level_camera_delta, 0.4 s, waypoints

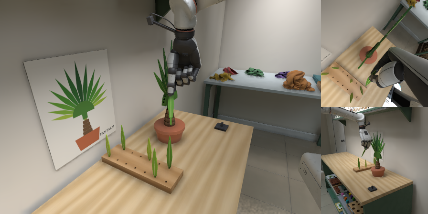R 40 228 660, -23 89 -38, 31 44 84, 0, tips 21 57 176, 23 76 178, 9 64 90, -15 60 80, -31 59 73. Base. Camera 1315, 0 40 91, 100 1 0

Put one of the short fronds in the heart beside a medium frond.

R581480624482466535500t502516494i503484494m500499500r500500500l501500500 B500500500
